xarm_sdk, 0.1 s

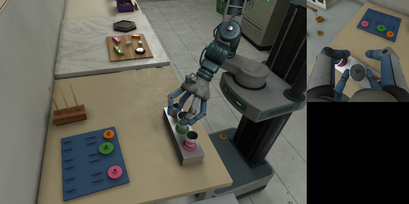R 509 160 139, 58 26 -77, -21 -87 -45, 68, tips 0 -42 156, 42 0 156, 0 45 157, -45 0 157. Base. Camera 816 672 735, -27 -70 -67, -94 34 2
arm.set_servo_cartesian([509.2, 159.8, 139.1, -150.0, -26.7, -27.9])
arm.set_gripper_position(360)
arm.move_thumb(0.0, -42.3, 156.5)
arm.move_index(41.7, 0.0, 156.5)
arm.move_middle(0.0, 44.6, 157.0)
arm.move_ring(-45.3, 0.0, 156.9)
base.move(0.0, 0.0, 0.0)

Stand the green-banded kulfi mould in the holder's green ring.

arm.set_servo_cartesian([509.4, 160.5, 134.0, -150.2, -26.6, -27.8])
arm.set_gripper_position(345)
arm.move_index(41.5, 0.0, 156.4)
arm.move_middle(0.0, 41.5, 156.4)
arm.move_ring(-42.9, 0.0, 156.7)
base.move(0.1, 0.0, 0.0)
